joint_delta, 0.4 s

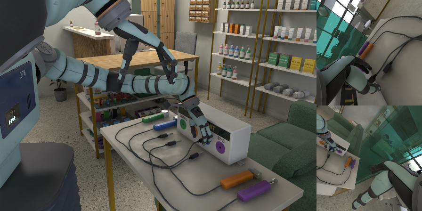R joints 114 64 -66 125 -129 114 -131, 392 -99 369, 0 0 -100, 100 0 0, 81, tips 13 -10 103, 18 89 104, 3 90 105. L joints 52 43 -37 78 94 -73 -15, 589 183 61, 12 6 -99, -46 89 0, 43, tips 12 -11 104, 18 -67 105, 3 -66 105. Torso joints 284. Camera 377 -576 503, 8 92 -38, 100 -8 0

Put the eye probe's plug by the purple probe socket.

R501500500500500501500500 L449581520625532484536505t500502500i500498500m500496500
